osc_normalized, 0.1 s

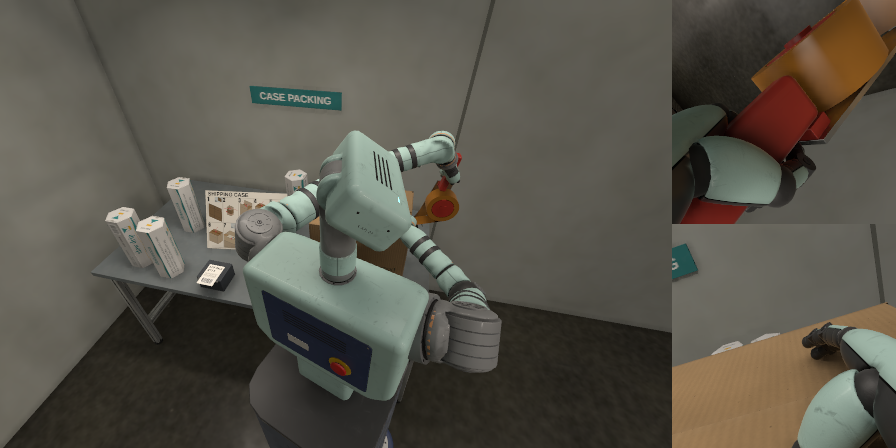R 535 159 457, 12 89 -44, 99 -11 5, 81, tips 12 -31 89, 18 110 90, 4 110 91. L 661 -56 596, 86 24 -45, 14 74 65, 0, tips 31 -50 88, 17 -30 68, 4 -27 63. Base. Camera -342 -197 1157, 66 39 -64, 50 -86 0

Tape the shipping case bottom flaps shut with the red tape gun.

[-0.001, 0.002, 0.000, 0.000, 0.000, 0.000, -1.00, 0.000, 0.000, 0.000, 0.000, 0.000, 0.000, 0.000, 0.000, 0.000, -0.001, 0.006, 0.003, 0.002, 0.000, -0.006, 1.00, 0.000, 0.000, 0.000, 0.000, 0.000, 0.000, 0.000, 0.000, 0.000, 0.000, 0.000, 0.000]
